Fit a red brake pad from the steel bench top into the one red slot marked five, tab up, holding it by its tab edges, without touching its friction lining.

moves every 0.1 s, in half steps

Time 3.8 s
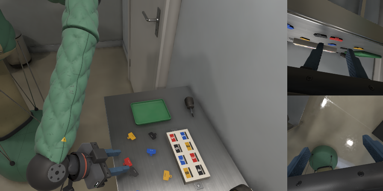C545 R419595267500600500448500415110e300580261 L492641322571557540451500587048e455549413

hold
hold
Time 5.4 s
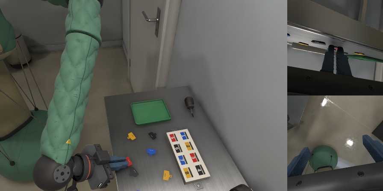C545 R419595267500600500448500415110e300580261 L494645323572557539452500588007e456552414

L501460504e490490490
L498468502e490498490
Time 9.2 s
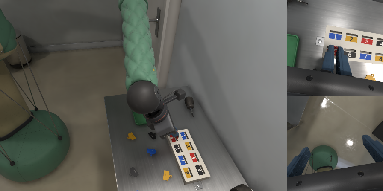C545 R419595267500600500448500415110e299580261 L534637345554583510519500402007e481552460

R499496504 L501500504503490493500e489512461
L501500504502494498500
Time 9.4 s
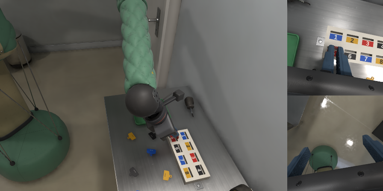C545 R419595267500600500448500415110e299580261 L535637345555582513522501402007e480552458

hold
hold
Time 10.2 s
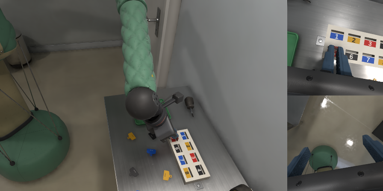C545 R419595267500600500448500415110e299580261 L535639345555582513523501403007e480553457

L496502503
L496502503
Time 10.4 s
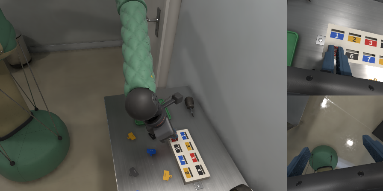C545 R419595267500600500448500415110e299580261 L534640345555582513523501403007e480553457

L499504504
L501508504498500502500
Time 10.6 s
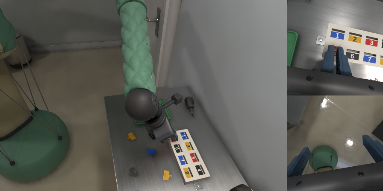C545 R419595267500600500448500415110e299580261 L534641345555582513523501403007e480554457

L500508502499500504500
L500504502499500504500
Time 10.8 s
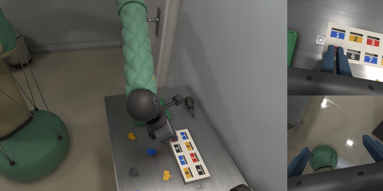C545 R419595267500600500448500415110e299580261 L535642345553584513523501403007e480555457

L498500502499500504500
L499498504
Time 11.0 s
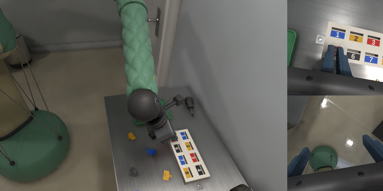C545 R419595267500600500448500415110e299580261 L535642345552584513523501403007e480555457

hold
hold
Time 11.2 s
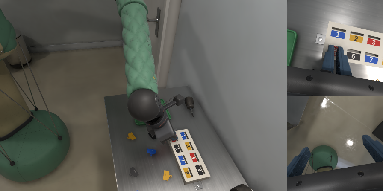C545 R419595267500600500448500415110e299580261 L535642345552584513523501403007e480555457

L500498502500500500517
hold
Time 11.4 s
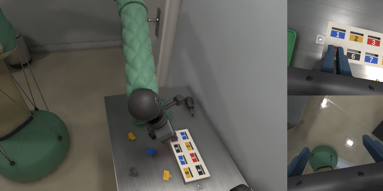C545 R419595267500600500448500415110e299580261 L535642345552584513523501403007e480555457

hold
hold
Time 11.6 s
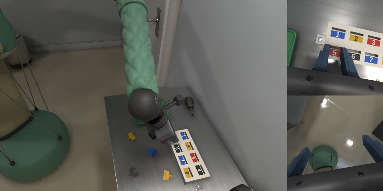C545 R419595267500600500448500415110e299580261 L535642345552584513523501403024e480555457

L498496502
L496488503
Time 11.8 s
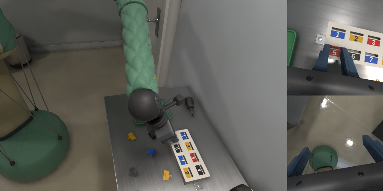C545 R419595267500600500448500415110e299580261 L535642345552584513523501403024e480555457

L492474501
L486450501e493482485
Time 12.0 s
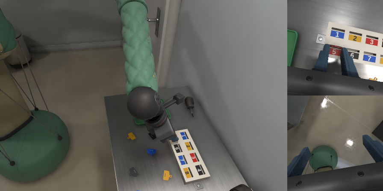C545 R419595267500600500448500415110e299580261 L534639345552584513523501403024e480555458

L477426498e491468487
L473408497e491464487
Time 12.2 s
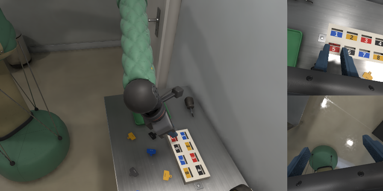C545 R419595267500600500448500415110e299580261 L531631344552584513523501403024e480549458

L473408497e491470487
L477426498e491476485
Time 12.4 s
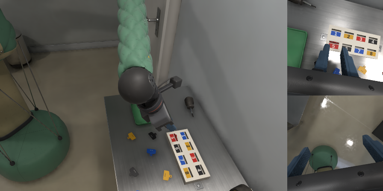C545 R419595267500600500448500415110e299580261 L529622344552584513523500403024e479545459

L483444497
L492470500
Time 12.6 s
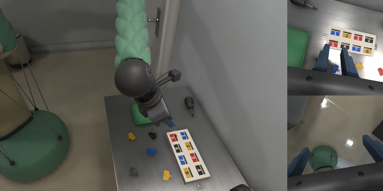C545 R419595267500600500448500415110e300580261 L527618343552584513523501403024e479541459

hold
L499498504
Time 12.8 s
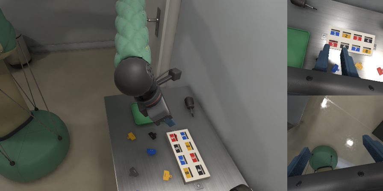C545 R419595267500600500448500415110e300580261 L527617343552584513523501403024e479541459

hold
hold
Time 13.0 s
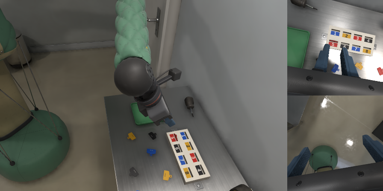C545 R419595267500600500448500415110e300580261 L527617343552584513523501403024e479541460

hold
hold
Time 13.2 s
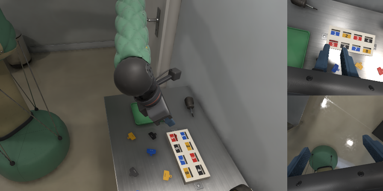C545 R419595267500600500448500415110e299580261 L527617343552584513523501403024e479541460

hold
hold
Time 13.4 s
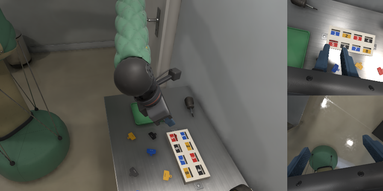C545 R419595267500600500448500415110e299580261 L527617343552584513523501403024e479541459

hold
hold
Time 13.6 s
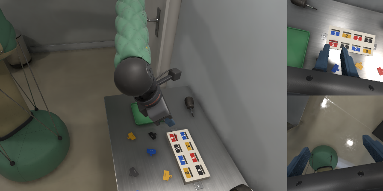C545 R419595267500600500448500415110e299580261 L527617343552584513523501403024e479541459

hold
hold
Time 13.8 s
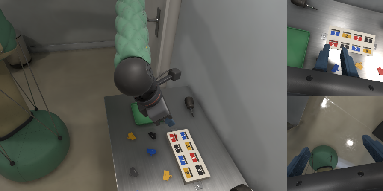C545 R419595267500600500448500415110e299580261 L527617343552584513523501403024e479541459

hold
hold
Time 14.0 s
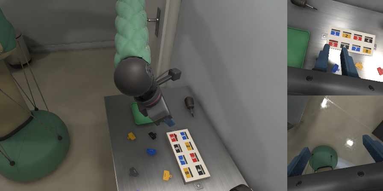C545 R419595267500600500448500415110e299580261 L527617343552584513523501403024e479541459

done
